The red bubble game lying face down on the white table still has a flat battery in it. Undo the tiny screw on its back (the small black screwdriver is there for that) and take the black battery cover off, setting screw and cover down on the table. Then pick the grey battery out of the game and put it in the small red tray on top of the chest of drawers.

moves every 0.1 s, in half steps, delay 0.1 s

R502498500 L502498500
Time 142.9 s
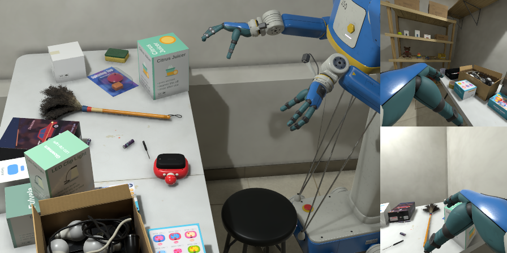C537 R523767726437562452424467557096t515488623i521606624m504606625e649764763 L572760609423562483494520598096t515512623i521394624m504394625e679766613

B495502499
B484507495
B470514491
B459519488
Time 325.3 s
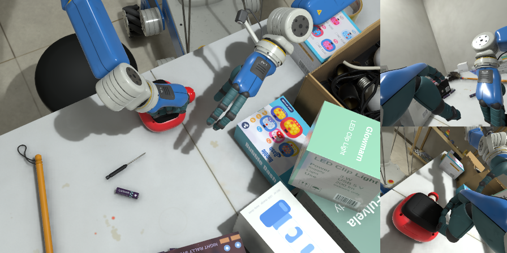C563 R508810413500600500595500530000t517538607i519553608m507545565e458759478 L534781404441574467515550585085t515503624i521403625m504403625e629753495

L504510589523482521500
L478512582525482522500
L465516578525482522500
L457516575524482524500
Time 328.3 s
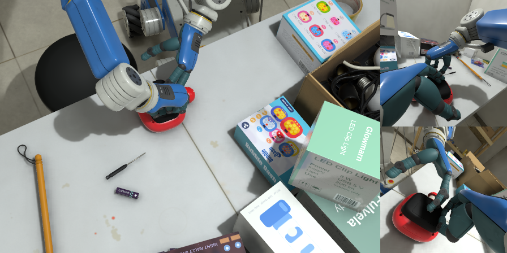C563 R508809413500600500595500530000t517538607i520552608m507545565e458759478 L499804435422557474469501595085t515503624i521403625m505404625e600775515

R501484503 L501502503
R502484501 Lm497499501
Rt501506497i500498499
Lm496499501
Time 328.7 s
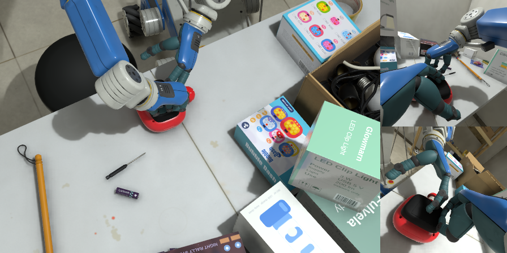C563 R508808413500600500595500530000t517537608i520550606m507545565e458758478 L499803435422557474469501595085t515503624i521403625m506404625e600775515

Ri500498499
Rt501506496i500497499
Lm496499501
R501496503 L501498503500500500500
Rt501507496
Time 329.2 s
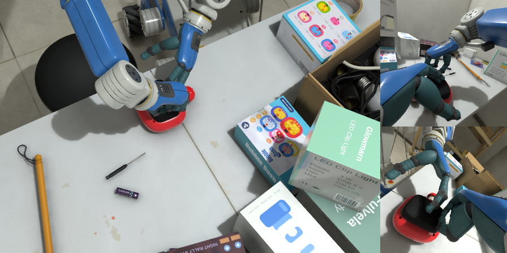C563 R508808413500600500595500530000t517538608i519549607m507545565e458758478 L499803435422557474469502595085t515503624i521403625m505403625e600775515

Lm496499500
L502500501
R501496503 Lm498499500
hold
R501500503 L504506502504500500500m499499500
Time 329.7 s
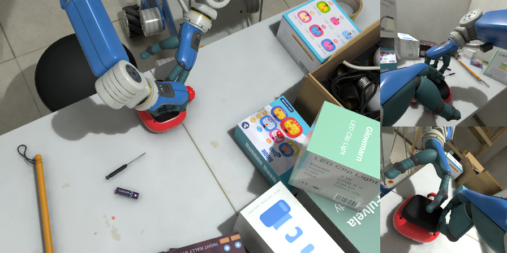C563 R508808413500600500595500530000t517539608i519550607m507545565e458758478 L499803435422557473469503595085t515503624i521403625m502403626e600775515

R501504503 L504510502506500501500m500499500e505492485
R501504503 L504512500506500501500e509488480
R499502502 L504510500m499500500e506488481
R499498502500490500500 L504508502e503492488
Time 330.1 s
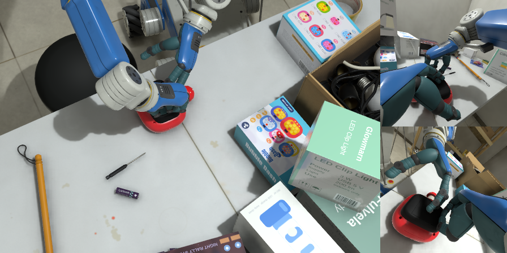C563 R508809413500600500595500530000t517539608i519550607m507545565e458759478 L499804435422557475469501595085t515503624i521403625m504403625e601774513

R501496503500478500500
R501494503500470500500
R501494503500466500500
R501494503500466500500
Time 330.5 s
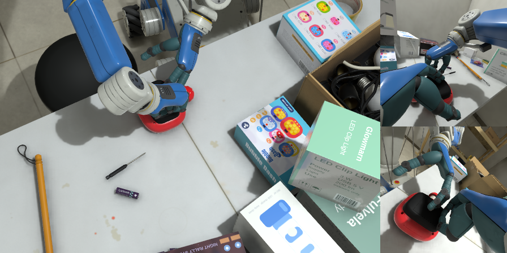C563 R508809413500600500591500542000t517539608i519550607m507545565e460757475 L499804435422557475470501595085t515503624i521403625m505403625e602773512

R503494503500466500500 Lm497500500
R503494503500468500500
R501494503500466500500
R500494504499466502500
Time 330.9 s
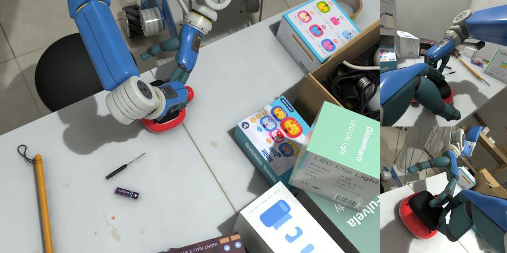C563 R508809414500600500578500562000t518539608i519550607m507545565e464755470 L499804435422557475470501595085t515503624i521403625m505402625e602773512

R499494506497466501500
R498492505498474499500 Lm496500499
Rt500505497i500498499 Lm496499499
R495492506t500505497m500499501
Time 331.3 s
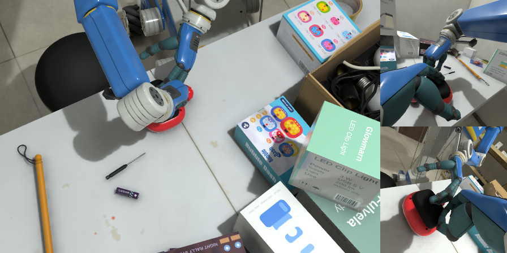C563 R509809413500600500564500577000t518539607i519550607m507545565e467752466 L499804435422557474470501595084t515503624i521403625m505405626e601773513

R495490506 Lm496497499
R495490506500498500500 Lm496496499
R495490506t501505497i501497498m500501500
Rm500501499 Lm496495499
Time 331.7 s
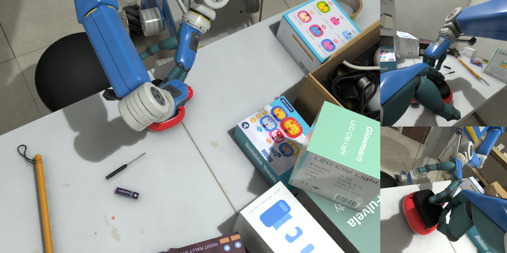C563 R509808413500600500563500578000t517539607i519550608m507544566e467752466 L498804435422557475470501595083t515503624i521403625m504406625e601773512

R496492505 Lm496494499
Rt501504498i500499499
Rm500499501 Lm496494499
Rt500503498i500499499m500499502 Lm496493499
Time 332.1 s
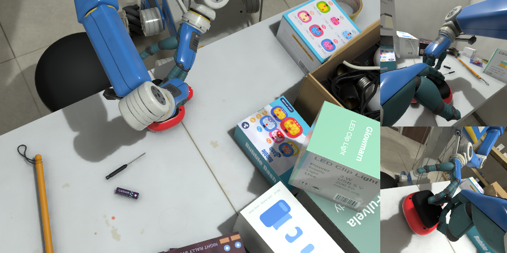C563 R509807413500600500562500578000t517540607i520550607m507545565e467752466 L498804435422557475470501595084t515503624i521403625m504405625e601773512

Rm500499503
Ri500499499 Lm496493499
R497494503 L510502498m496492499
R495478498500500500500t501502498e487484494 L511488509e517492486
